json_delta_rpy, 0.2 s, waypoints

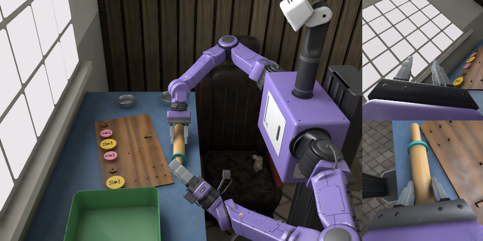R 445 -159 835, 4 61 -79, 100 -8 -1, 44. L 484 187 1012, 71 -54 45, 0 -64 -77, 50. Base. Camera 525 987 1734, -6 -82 -57, -100 7 0

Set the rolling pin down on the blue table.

{"right": {"position": {"x": 0.1, "y": 0.0, "z": -0.1}, "grip": 0.62}, "left": {"position": {"x": 0.1, "y": 0.1, "z": 0.0}}}
